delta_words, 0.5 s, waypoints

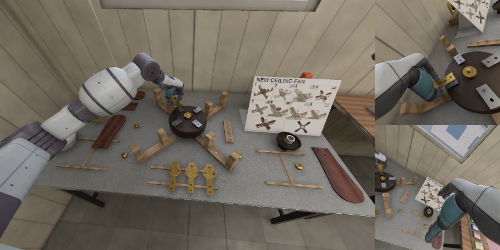R 391 103 218, 0 100 0, 16 0 99, 119, tips 21 -14 152, 30 130 154, 6 130 155. L -69 465 593, -3 100 4, -74 0 -68, 9, tips 23 -38 152, 24 -78 154, 9 -56 78. Base. Camera 613, 0 75 67, 100 0 0

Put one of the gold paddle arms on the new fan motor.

R right 0 tipaway 0 L left 2 down 18 away 2 tipaway 3 ccw 1 close 9t503477493i503522492m500500500
